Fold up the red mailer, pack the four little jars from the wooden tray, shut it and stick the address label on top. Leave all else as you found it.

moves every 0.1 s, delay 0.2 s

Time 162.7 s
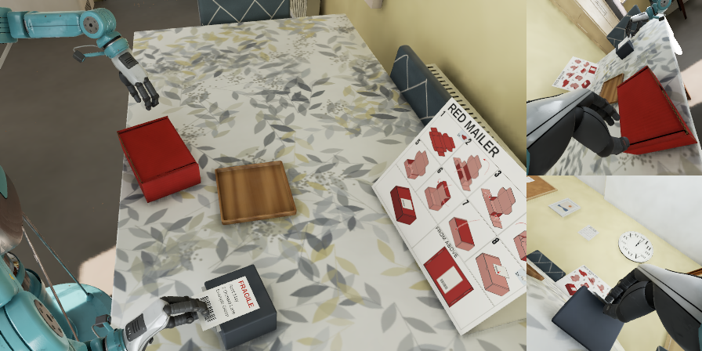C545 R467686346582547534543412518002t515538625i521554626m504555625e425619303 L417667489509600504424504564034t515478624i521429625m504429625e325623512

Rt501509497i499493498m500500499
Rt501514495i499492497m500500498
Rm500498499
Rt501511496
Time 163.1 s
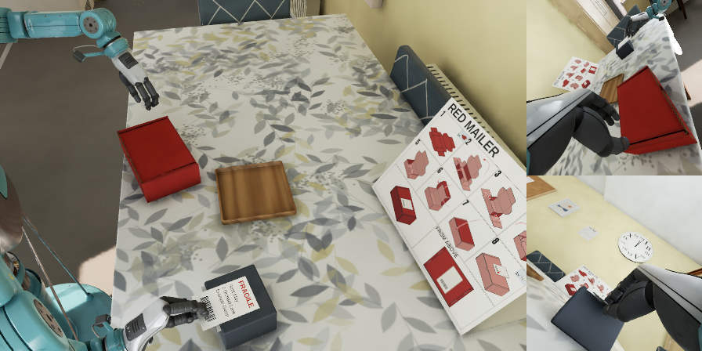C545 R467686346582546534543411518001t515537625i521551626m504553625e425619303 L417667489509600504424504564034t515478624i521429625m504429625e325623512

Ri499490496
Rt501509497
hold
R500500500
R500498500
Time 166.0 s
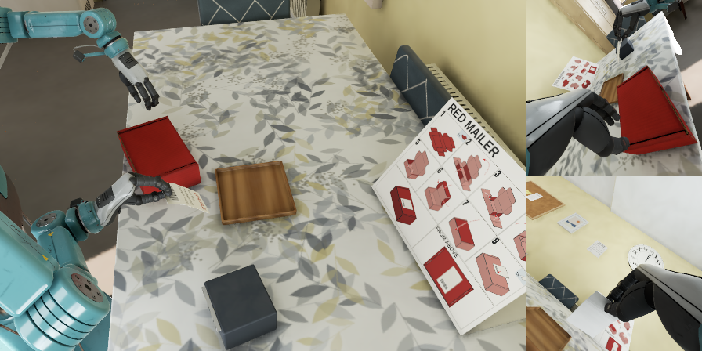C545 R444663404580547537543412519000t515541624i521551626m504553624e429634321 L417667489509600505424504564034t515478624i521429625m504429625e325623512

R479500545500499500500e483529535
R480500545e479528533
R479500544500499500500
R479500545500498500500
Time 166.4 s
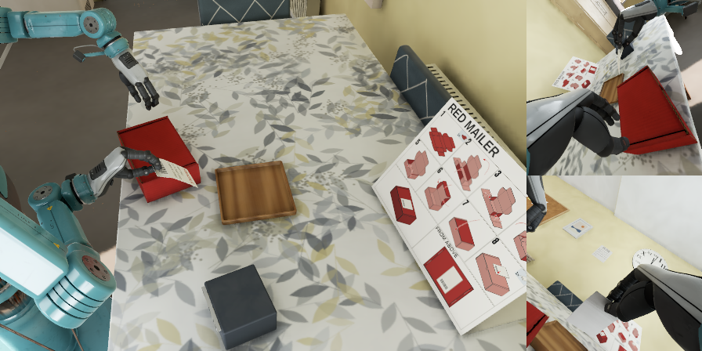C545 R435663424580547538542412520000t515541624i521551626m504553624e424647336 L417667489509600505424504564034t515478624i521429625m504429625e325623512

R479500545
R479500545e484509543
R480500544500499500500e484505542
R481500542500498500500t501507498i500492497e483503539
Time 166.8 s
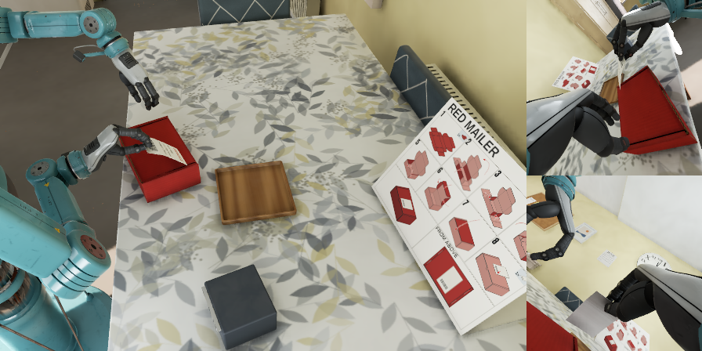C545 R427663443580547539542411521000t515541624i521551626m504553624e415656353 L417667489509600505424504564034t515478624i521429625m504429625e325623513

R484500534e485502531
R489500524e489500522
R494500513
R497500505
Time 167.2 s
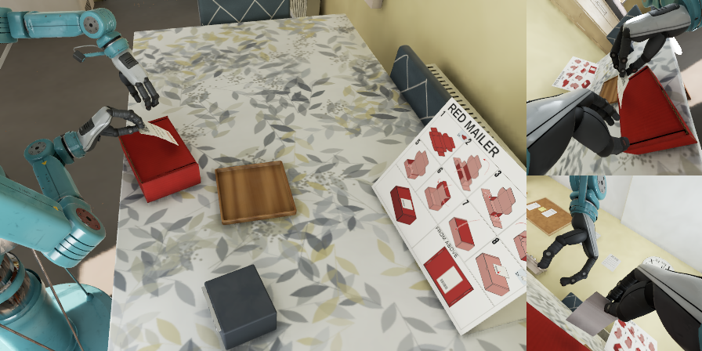C545 R419663459579546540541411521000t515540624i522551626m504553624e408657370 L417667489509600504424504564034t515478624i521429625m504429625e325623512

hold
R500500500
hold
R501503500500500501500
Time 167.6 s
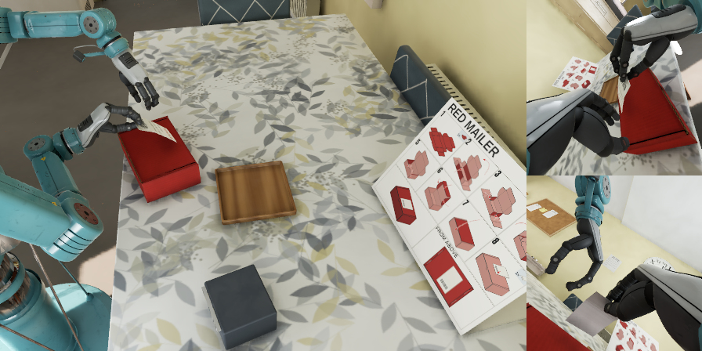C545 R418663462579546540541411521000t515540624i522550625m504553624e406657373 L417667489509600505424504564034t515478624i521429625m504429625e325623512

R502509500
R502516500499500502500
R501520500
R498521499499499503500 L501500498500501500500
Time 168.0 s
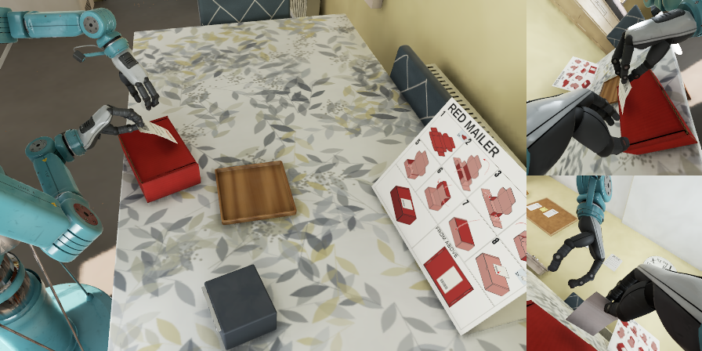C545 R419665462578547540542412521000t515540624i522550625m504553624e406657373 L417667489509600504424504564034t515478624i521429625m504429625e325623512

R496520497498499503500 L503502495500502501500
R495518497498500504500 L506504490500504501500
R495516497498500504500 L510506484499507502500
R495514498498500504500 L512507480499509503500
